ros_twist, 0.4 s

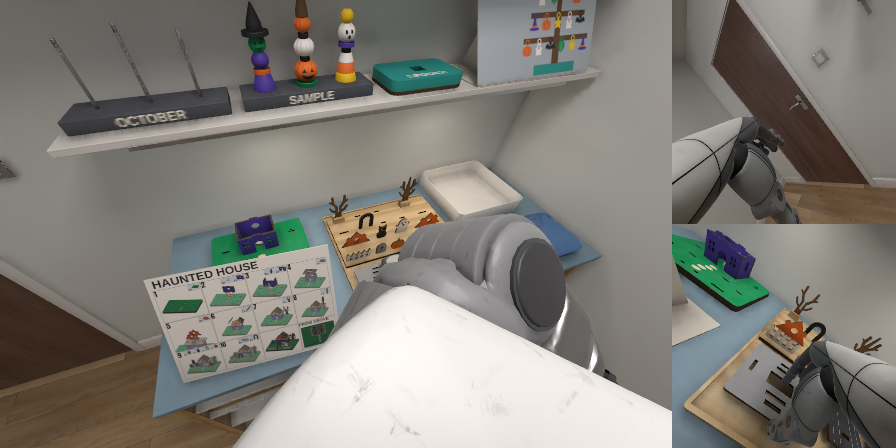R 171 -505 856, 0 0 -100, 78 -63 0, 34, tips 13 16 134, 16 85 135, 7 47 80, -11 44 71. L 519 355 1042, 46 0 -89, -89 0 -46, 104, tips 9 10 133, 25 -112 135, 6 -113 135, -11 -113 131. Base. Head -58 47. Camera 92 -67 1571, 36 -58 -73, -85 -53 0

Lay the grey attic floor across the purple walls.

right_twist: {linear: {x: 0.002, y: -0.001, z: -0.047}, angular: {x: 0.00, y: 0.00, z: 0.00}}
right_gripper: {position: 0.034}
right_thumb: {thumb_x: 0.000, thumb_y: 0.000, thumb_z: 0.000}
right_index: {index_x: 0.000, index_y: 0.000, index_z: 0.000}
right_middle: {middle_x: 0.000, middle_y: 0.000, middle_z: 0.000}
right_ring: {ring_x: 0.000, ring_y: 0.000, ring_z: 0.000}
left_twist: {linear: {x: 0.000, y: 0.000, z: 0.000}, angular: {x: 0.00, y: 0.00, z: 0.00}}
left_gripper: {position: 0.104}
left_thumb: {thumb_x: 0.000, thumb_y: 0.000, thumb_z: 0.000}
left_index: {index_x: 0.000, index_y: 0.000, index_z: 0.000}
left_middle: {middle_x: 0.000, middle_y: 0.000, middle_z: 0.000}
left_ring: {ring_x: 0.000, ring_y: 0.000, ring_z: 0.000}
cmd_vel: {linear: {x: 0.000, y: 0.000}, angular: {z: 0.000}}
head: {pan: 0.00, tilt: 0.00}
